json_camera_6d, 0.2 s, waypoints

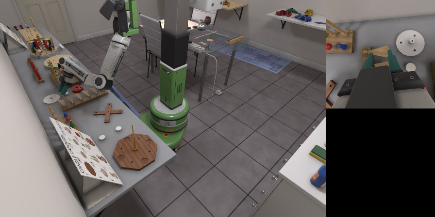R -741 -121 1421, -43 89 15, -74 -44 51, 41. Base. Camera 1718, 1 -75 -66
{"arm": {"position": [-0.741, -0.121, 1.421], "rotation": [-0.517, -0.107, -0.849, -0.740, -0.442, 0.507], "gripper": 0.041}, "base": [0.000, 0.000, 0.000]}

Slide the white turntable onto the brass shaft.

{"arm": {"position": [-0.788, -0.138, 1.459], "rotation": [-0.477, -0.151, -0.866, -0.753, -0.439, 0.491], "gripper": 0.041}, "base": [0.000, 0.000, 0.000]}
